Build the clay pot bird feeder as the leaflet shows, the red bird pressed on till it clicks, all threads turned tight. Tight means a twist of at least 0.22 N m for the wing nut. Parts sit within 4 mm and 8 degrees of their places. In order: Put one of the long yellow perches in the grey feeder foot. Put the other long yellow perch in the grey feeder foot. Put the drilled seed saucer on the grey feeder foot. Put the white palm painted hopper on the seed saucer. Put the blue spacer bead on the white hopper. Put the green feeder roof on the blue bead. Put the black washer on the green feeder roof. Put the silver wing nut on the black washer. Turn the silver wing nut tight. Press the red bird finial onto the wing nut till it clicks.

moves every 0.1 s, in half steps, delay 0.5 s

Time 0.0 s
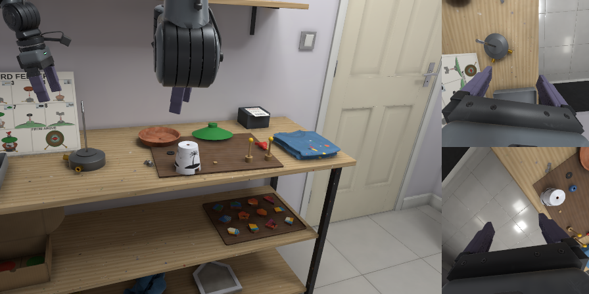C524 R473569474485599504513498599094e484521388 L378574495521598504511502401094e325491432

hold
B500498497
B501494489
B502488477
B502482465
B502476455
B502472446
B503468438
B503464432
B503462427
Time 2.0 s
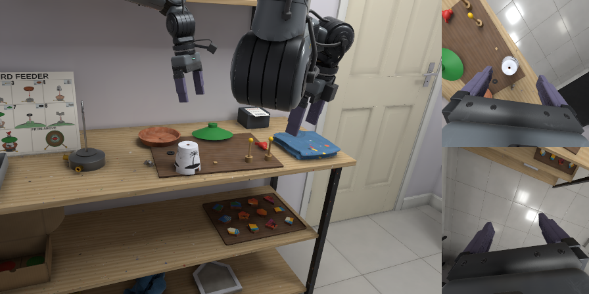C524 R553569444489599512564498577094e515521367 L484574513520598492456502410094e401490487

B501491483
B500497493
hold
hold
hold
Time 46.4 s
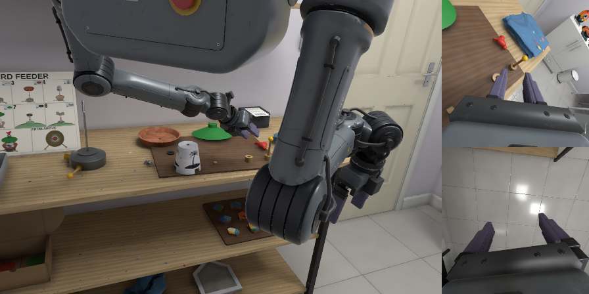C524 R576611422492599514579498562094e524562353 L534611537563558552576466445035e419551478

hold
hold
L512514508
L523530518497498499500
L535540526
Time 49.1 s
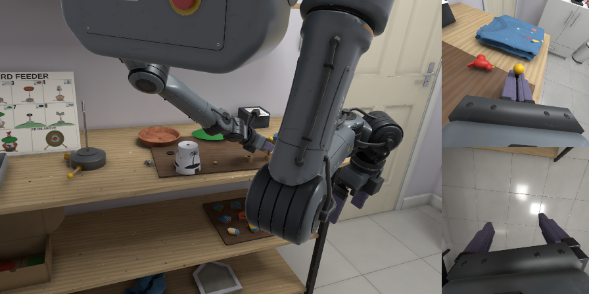C524 R576611422492599514579498562094e524562353 L552627549570548552560500420007e453548478

L416448450480484489500
L407458447476482486500e386504474
L400468448474480485500
L397476449474478485500
L395482455475478487500
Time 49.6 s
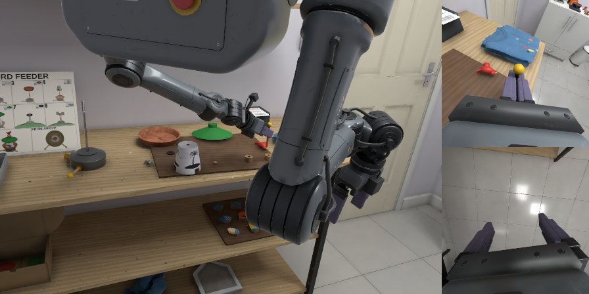C524 R577611422492599514579498562094e524562353 L545609544569550553564494423007e426547485

L394486457475478487500
L391490461475478489500
L389492462477478488500
L389494466479480487500
L388496469480480489500
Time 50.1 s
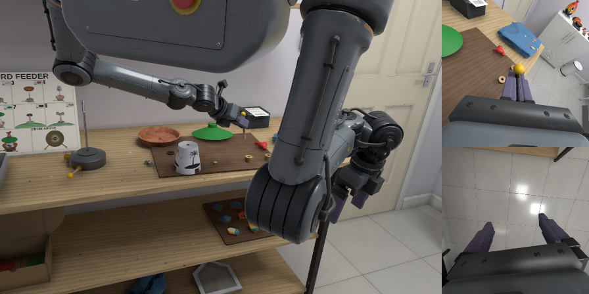C524 R576611422492599514579498562094e524562353 L521600532565554553573472438007e401546479

L385498472480480489500
L386500474480480489500
L386500479482480488500
L384502481483480490500
L383504482483480490500
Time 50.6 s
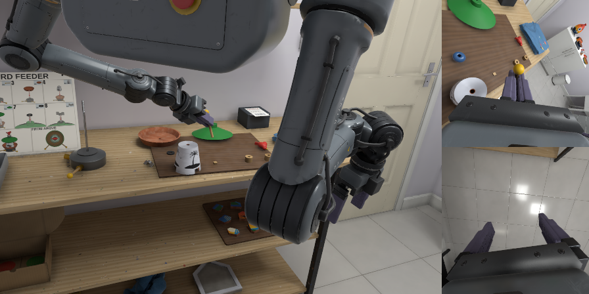C524 R576611422492599514579498562094e524562353 L491597521561559553579452462007e375535469

L383506484483480490500
L383508488483480490500
L385508492483478490500
L383510493483478490500
L382512495483478490500
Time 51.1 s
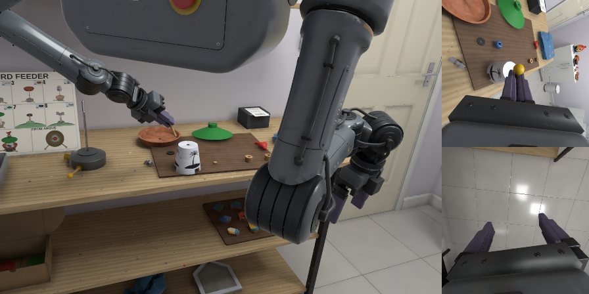C524 R576611422492599514579498562094e524562353 L459596514557563553579440488007e357511464

L383512497482478488500
L384514499482476488500
L383518503483476490500
L384520505483474490500
L385522507482472488500
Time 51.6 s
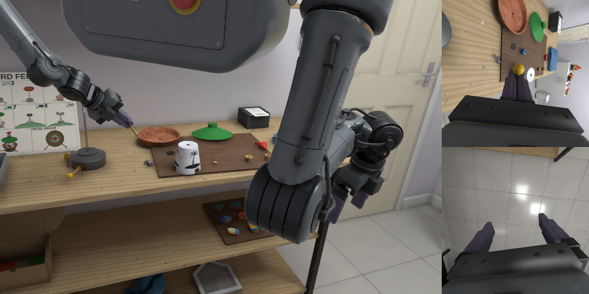C524 R576611422492599514579498562094e524562353 L427598511552567553572432514007e352488464

L386526509481470487500
L387532511481468487500
L389538512478466486500
L400544511477464484500
L415546511478462486500
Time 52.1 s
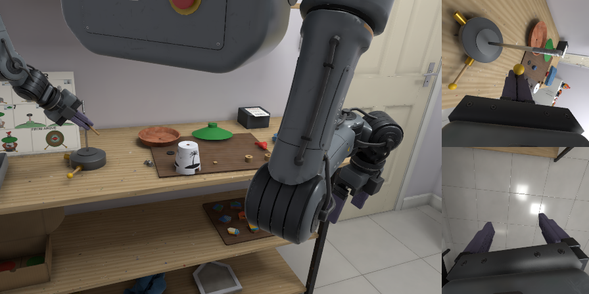C524 R576611422492599514579498562094e524562353 L394602511548570553559430541007e352479465

L443544505482466488500
L468536501487474490500
L487520499492486497500
L496506500497496499500
L501498502500500500500
